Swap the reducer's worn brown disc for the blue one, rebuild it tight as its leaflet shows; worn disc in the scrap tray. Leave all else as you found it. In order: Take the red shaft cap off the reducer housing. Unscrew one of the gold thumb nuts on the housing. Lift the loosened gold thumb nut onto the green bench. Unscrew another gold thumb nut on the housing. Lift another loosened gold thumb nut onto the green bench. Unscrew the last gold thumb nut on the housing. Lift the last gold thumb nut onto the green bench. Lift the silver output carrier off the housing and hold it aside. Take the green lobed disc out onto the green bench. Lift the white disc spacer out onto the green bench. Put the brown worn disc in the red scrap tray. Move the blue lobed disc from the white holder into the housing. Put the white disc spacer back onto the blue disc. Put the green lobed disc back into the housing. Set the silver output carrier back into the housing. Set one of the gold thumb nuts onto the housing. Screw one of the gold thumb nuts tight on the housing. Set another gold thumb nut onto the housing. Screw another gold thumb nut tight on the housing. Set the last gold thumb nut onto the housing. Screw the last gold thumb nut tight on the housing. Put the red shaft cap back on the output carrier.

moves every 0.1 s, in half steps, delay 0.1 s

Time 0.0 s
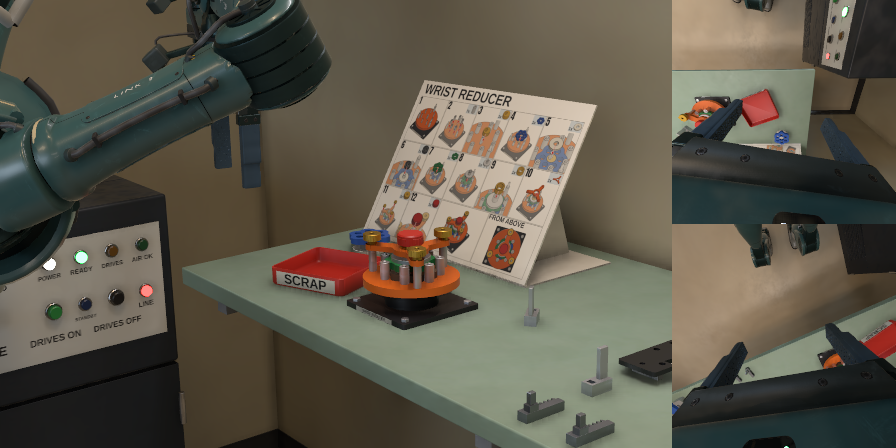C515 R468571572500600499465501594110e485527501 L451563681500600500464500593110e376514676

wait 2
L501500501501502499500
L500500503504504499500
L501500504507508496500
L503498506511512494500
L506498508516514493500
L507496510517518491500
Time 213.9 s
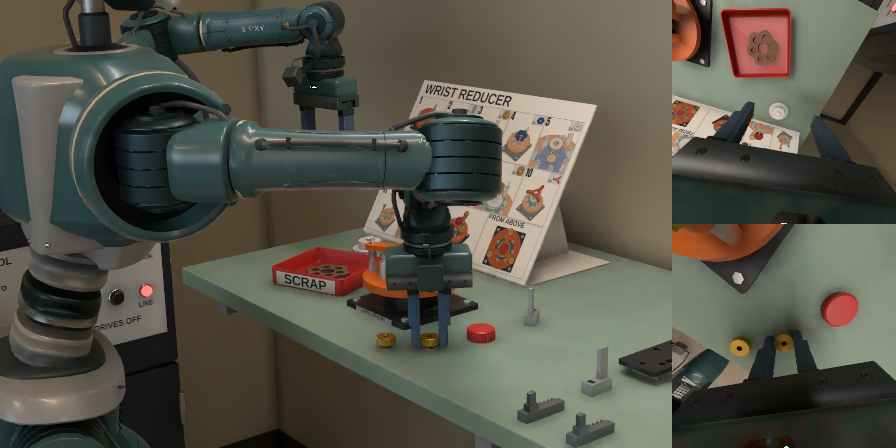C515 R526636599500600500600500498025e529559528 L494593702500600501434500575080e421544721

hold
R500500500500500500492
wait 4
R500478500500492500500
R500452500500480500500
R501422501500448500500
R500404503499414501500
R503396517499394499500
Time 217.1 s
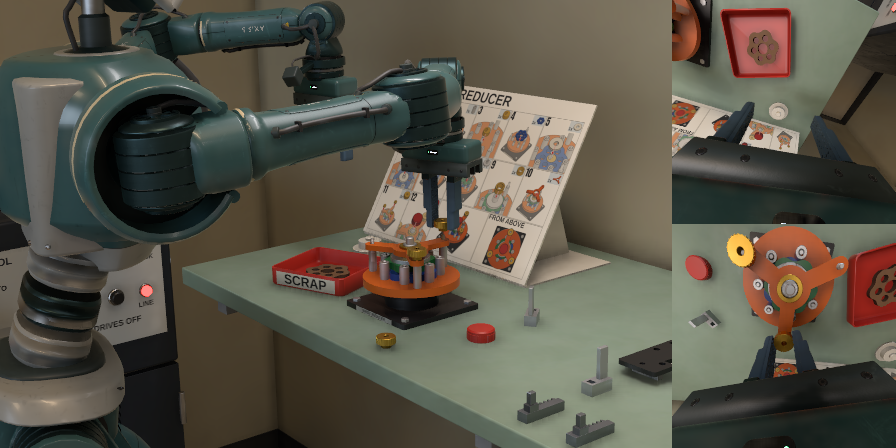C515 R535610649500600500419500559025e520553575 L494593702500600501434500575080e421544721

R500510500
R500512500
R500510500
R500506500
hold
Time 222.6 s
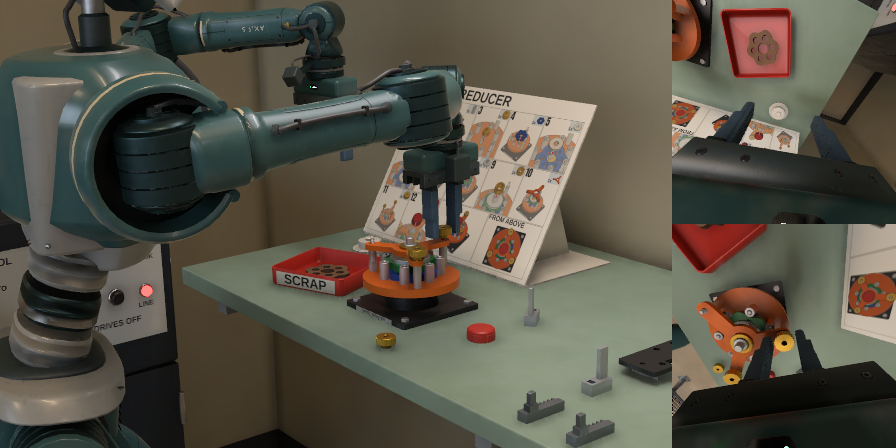C515 R535612649500600500572500570033e520553575 L494593702500600501434500575080e421544721

R500500500497378500500
R500500500499378499500
R500500500499376499500
R500500500499376499500
R500498500497376500500
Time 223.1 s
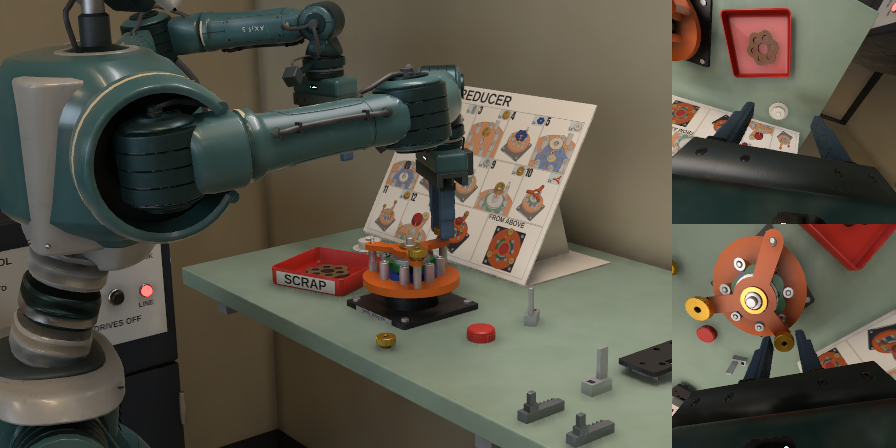C515 R535612649500600500470500595033e520554575 L494593702500600501434500575080e421544721

R500498500497386500487
R499500501500428500500
R499500501500480500500
R500500500500544500500
R500500500501594501500
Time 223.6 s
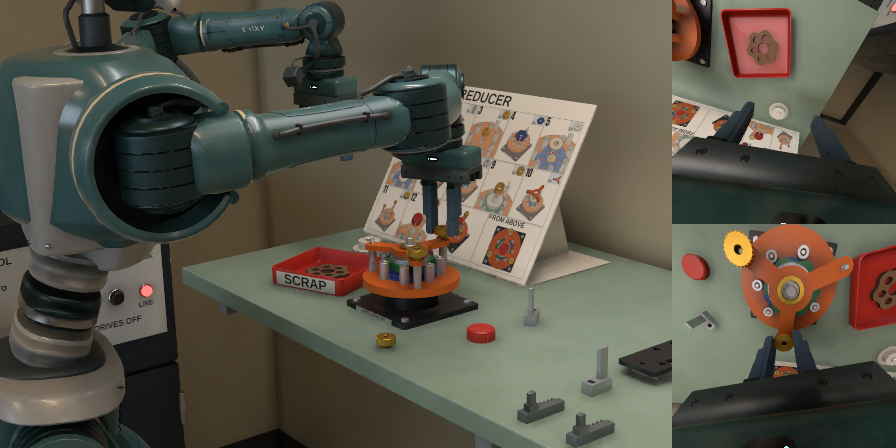C515 R535612649500600500421500561025e520555575 L494593702500600501434500575080e421544721

R500500500503620500492
R500500500503624500500e500488500
R500500500501624501500
R500500500501624501500
R500500500503624500500
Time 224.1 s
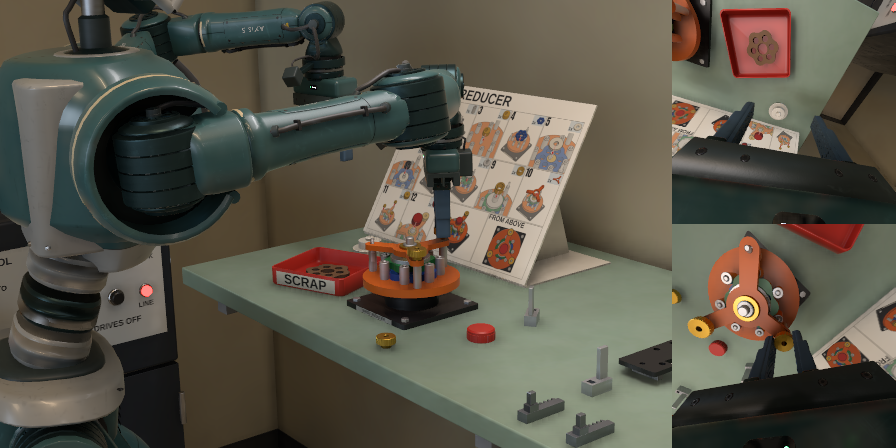C515 R535612649500600499515501599025e520553576 L494593702500600501434500575080e421545721

R500500500503624500500
R500500500503624500500
R500500500503622500500
R499500499503622500500
R499500499503624500500
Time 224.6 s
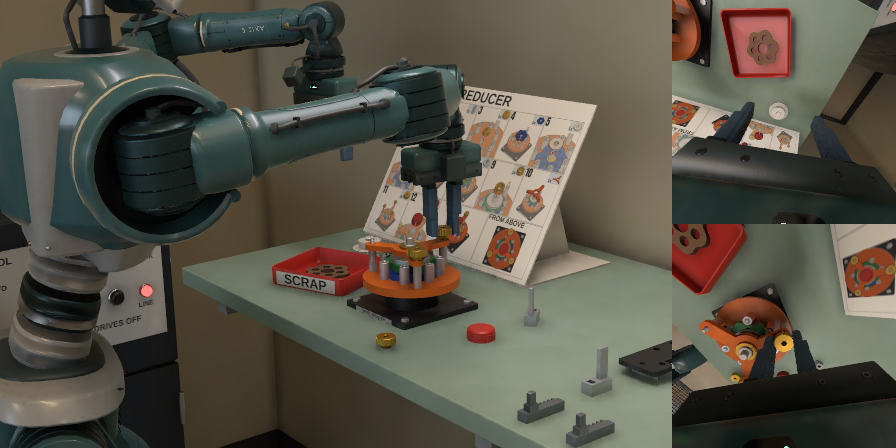C515 R535612649500600500595500531025e520552576 L494593702500600501434500575080e421545721

R499500499503624500500
R499500499503624500500
R499500499501624501500
R499500499501624501500
R499500499501622501500
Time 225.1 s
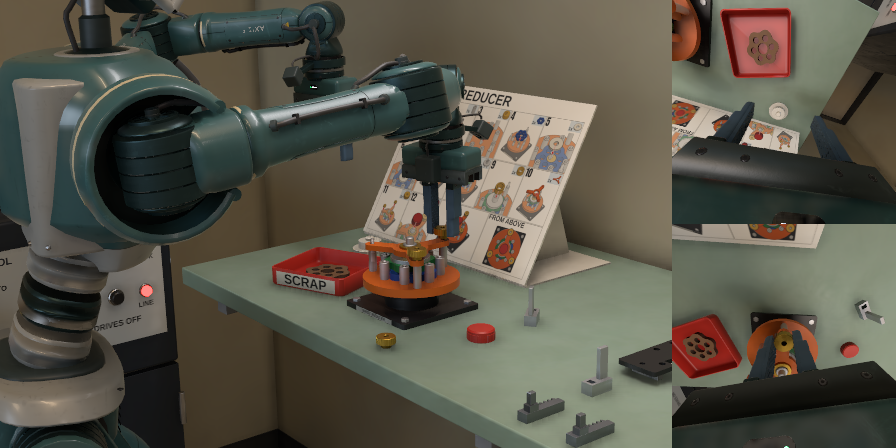C515 R535612649500600500569500428025e520551575 L494593702500600501434500575080e421545721

R499500499501622501500
R499500499501622501500
R499500499501624501500e497488503
R499500499503624503500
R499500499504624501500
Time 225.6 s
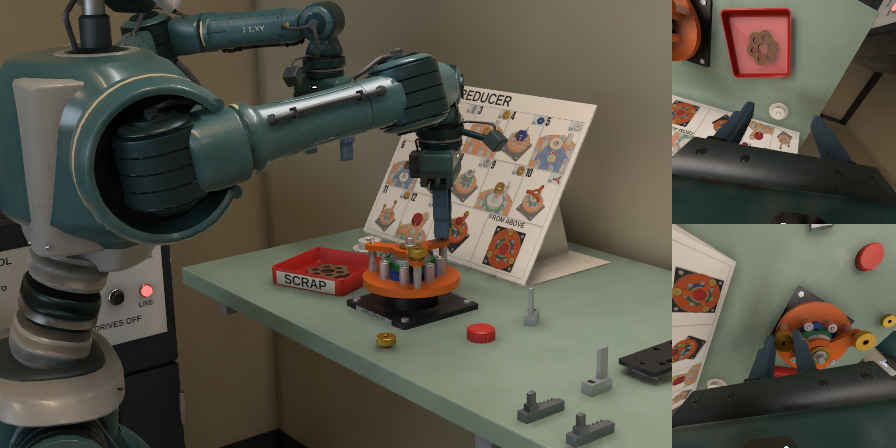C515 R535612649500600499467500406025e519549576 L494593702500600501434500575080e421545721

R499500499503624500500
R499500499501616501500
R499498499501574501500
hold
R499498499500506500500
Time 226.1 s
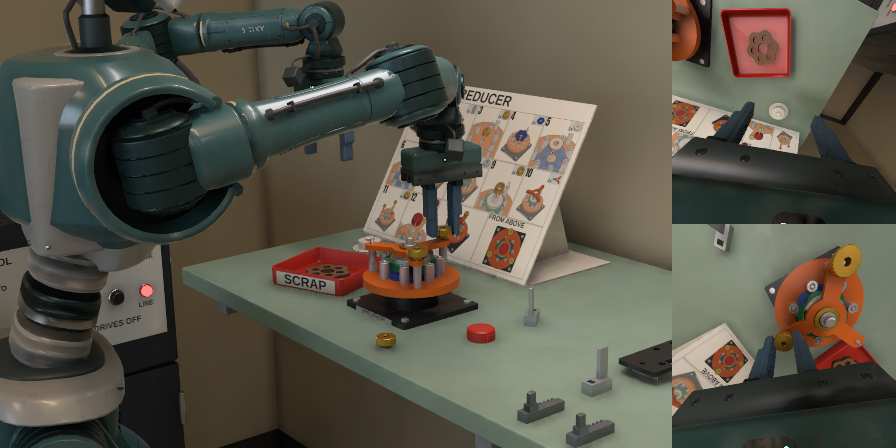C515 R535612649500600500406500466025e519547576 L494593702500600500434500575080e421545721

hold
hold
R499498499500496500510
R499498499500488500508
R500500500500448500500
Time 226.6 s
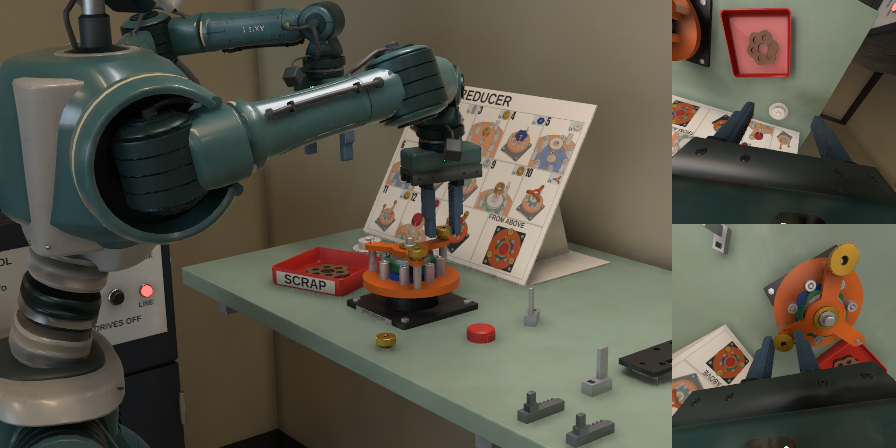C515 R535612649500600500406500466033e519547576 L494593702500600501434500575080e421545721

R501500501500404500500
R501500501499382499500
R500500500499378499500
R500502500499376499500
R500502500499376499500
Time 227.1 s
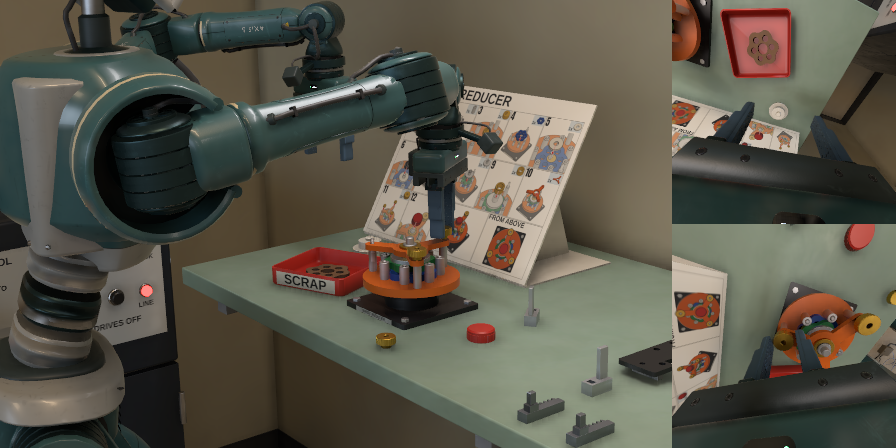C515 R535612649500600500468500405033e519548576 L494593702500600501434500575080e421545721

R500500500499376499500
R500500500499376499500
R500500500497378500500
R500500500497378500500
R499500501499376499500
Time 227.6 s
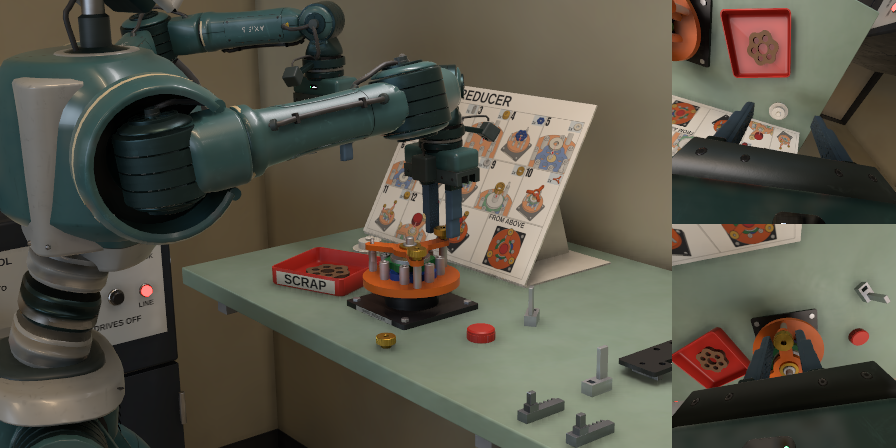C515 R535612649500600500570500429033e520551576 L494593702500600501434500575080e421545721

R500500500500376500500
R500500500499376499500
R500500500499376499500
R499500501497376500500
R500500500497378500500
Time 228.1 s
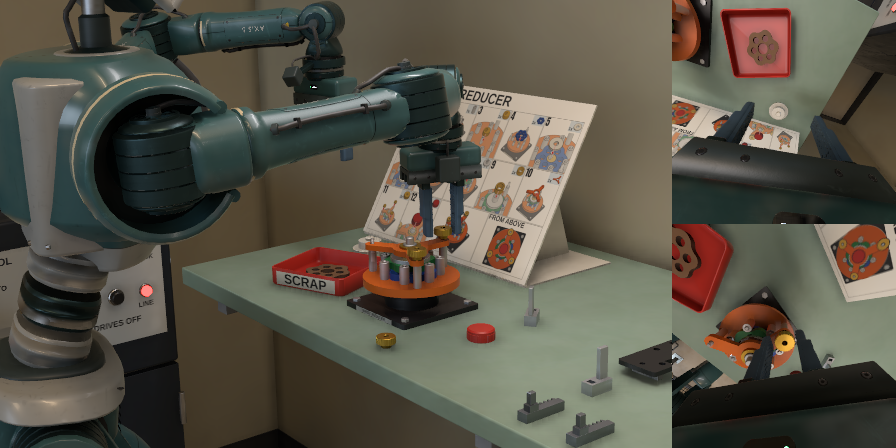C515 R535612649500600500595500532033e520552575 L494593702500600501434500575080e421545721

R500500500499376499500
R500500500500376500500
R500500500499378501500
R500500500497378500500
R500502500499376499500
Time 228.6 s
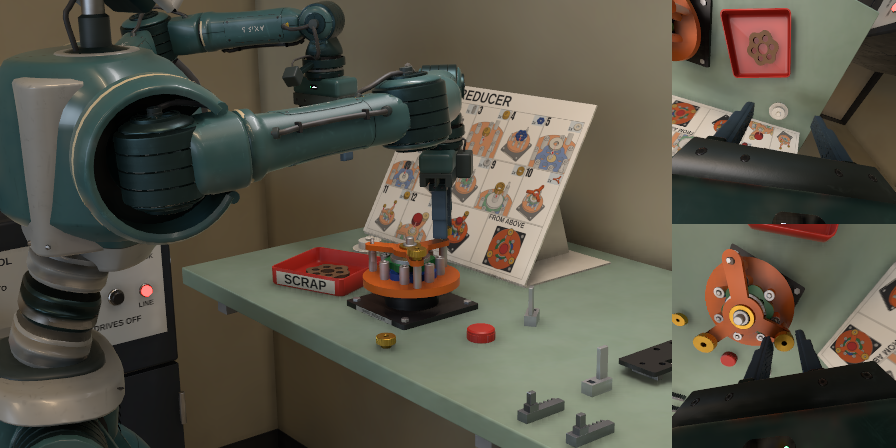C515 R535612649500600500514500599033e520554575 L494593702500600501434500575080e421545721

R500502500499376499500
R500500500499376499500
R500500500499386499487
R500500500500428500500
R500500500500480500500
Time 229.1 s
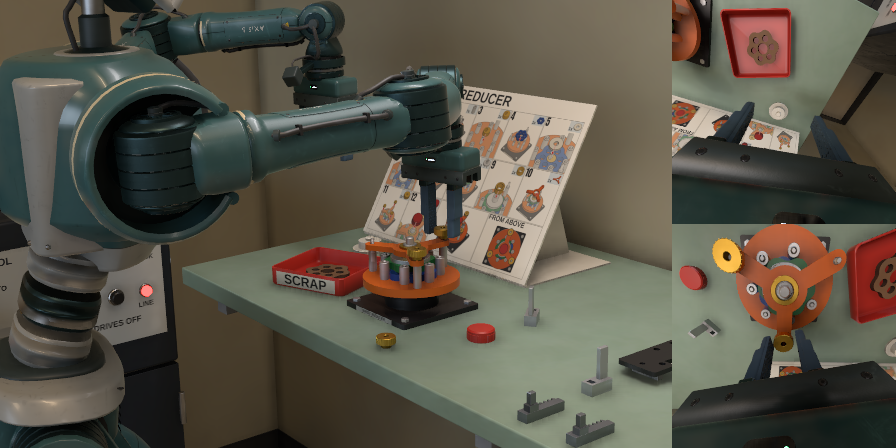C515 R535612649500600500421500561027e520555575 L494593702500600501434500575080e421545721

R499498501500544500500
R499498501501596501500
R499498501501620501492e499492501
R500498500501622501500
R500498500501622501500
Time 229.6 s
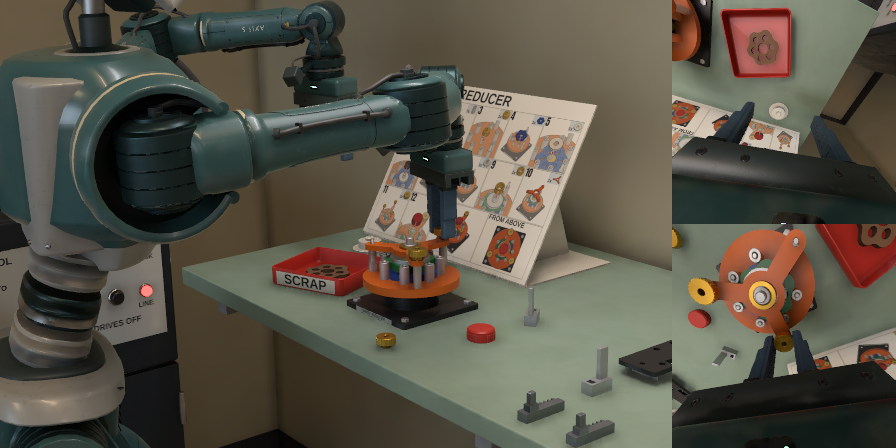C515 R535612649500600500471500596025e520554575 L494593702500600501434500575080e421544721

R500500500503624500500
R500500500503624500500
R500500500503624500500
R500498500503624500500
R499498499503624500500e500486497
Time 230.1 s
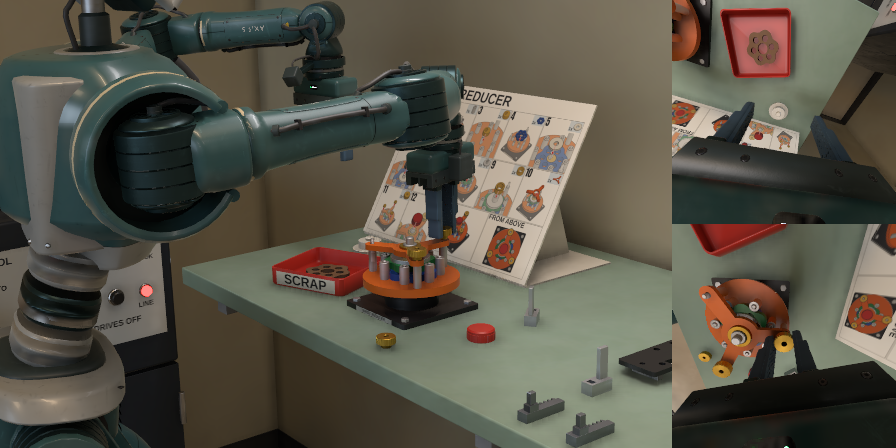C515 R535613649500600500573500568025e520553576 L494593702500600501434500575080e421544721

R499498499503624500500
R499498499503624500500
R499498499501622501500
R499498499501622501500
R499498499501624501500
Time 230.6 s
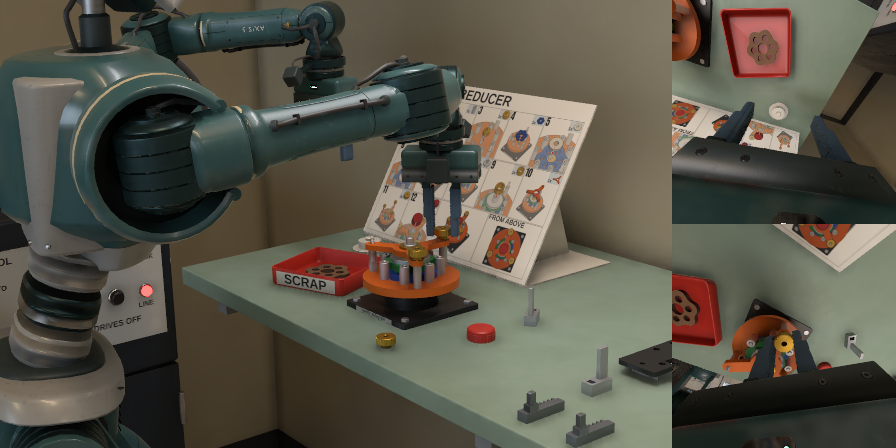C515 R535613649500600500594500465025e520551576 L494593702500600500434500575080e421544721

R499498499501624501500
R499498499501624501500
R499498499501622501500
R497498500501622501500
R497498500501624501500
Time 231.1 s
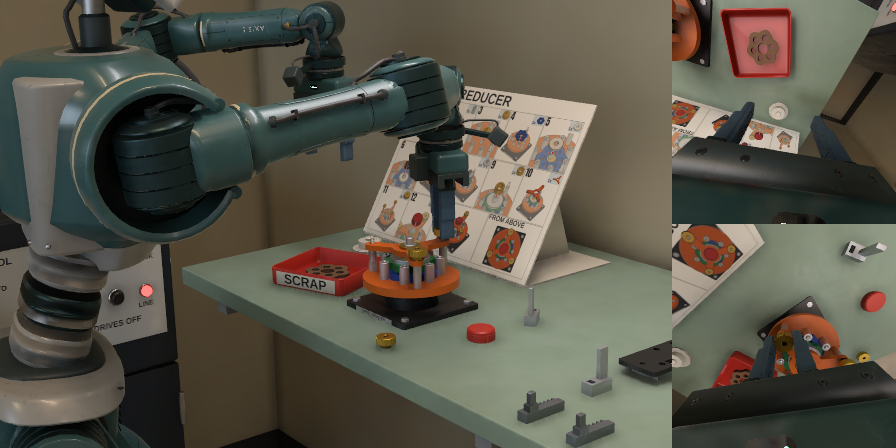C515 R535613649500600500511500401025e519550576 L494593702500600501434500575080e421544721

R497498500504624501500
R497498500504624501500
R497498500504624501500
R497498500503614500500
R497498500503574500500
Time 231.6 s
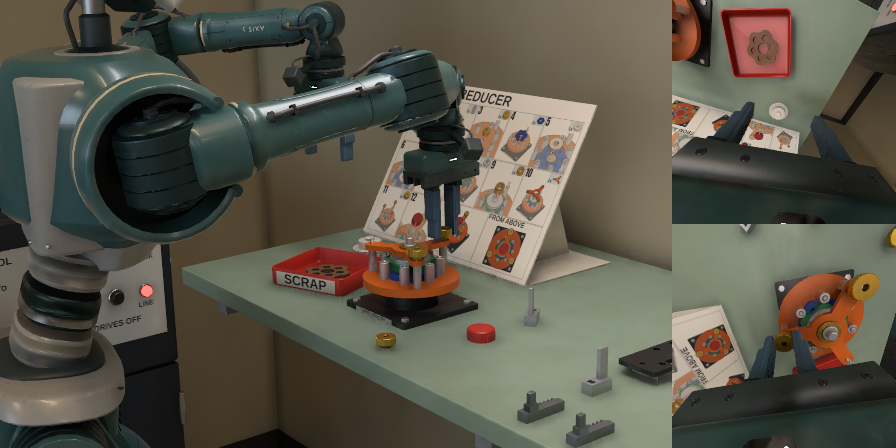C515 R535613649500600500416500446025e519548576 L494593702500600501434500575080e421544721

hold
hold
R497498500500500500500
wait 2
R497498500500498500510
R497498500500488500508
